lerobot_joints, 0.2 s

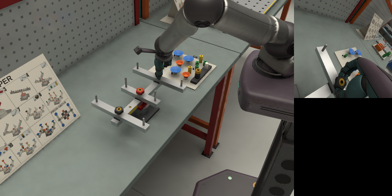R joints -43 62 -48 112 21 15 66, 494 -76 122, -1 1 -100, 33 -94 -1, 27, tips 16 23 124, 24 66 125, 6 64 124, -10 42 56, -22 41 51. Torso joints 863. Base. Camera 165 952 909, 27 -71 -65, -94 -35 0
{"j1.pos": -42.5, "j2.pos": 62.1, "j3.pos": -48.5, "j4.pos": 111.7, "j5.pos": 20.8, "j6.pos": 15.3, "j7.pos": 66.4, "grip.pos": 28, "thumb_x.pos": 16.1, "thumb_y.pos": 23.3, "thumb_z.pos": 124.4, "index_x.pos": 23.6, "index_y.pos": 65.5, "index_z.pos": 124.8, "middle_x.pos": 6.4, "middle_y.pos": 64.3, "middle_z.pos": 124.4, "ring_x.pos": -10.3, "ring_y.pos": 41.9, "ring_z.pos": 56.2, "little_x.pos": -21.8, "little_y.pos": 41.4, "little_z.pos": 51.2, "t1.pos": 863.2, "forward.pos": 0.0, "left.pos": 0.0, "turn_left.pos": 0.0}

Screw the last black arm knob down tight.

{"j1.pos": -44.3, "j2.pos": 73.7, "j3.pos": -58.2, "j4.pos": 95.8, "j5.pos": 29.8, "j6.pos": 52.2, "j7.pos": 94.9, "grip.pos": 12, "thumb_x.pos": 17.6, "thumb_y.pos": 45.7, "thumb_z.pos": 118.1, "index_x.pos": 22.1, "index_y.pos": 57.1, "index_z.pos": 122.7, "middle_x.pos": 5.9, "middle_y.pos": 57.7, "middle_z.pos": 122.3, "ring_x.pos": -10.5, "ring_y.pos": 42.1, "ring_z.pos": 55.9, "little_x.pos": -21.3, "little_y.pos": 41.3, "little_z.pos": 51.4, "t1.pos": 863.0, "forward.pos": -0.2, "left.pos": -0.1, "turn_left.pos": 0.0}
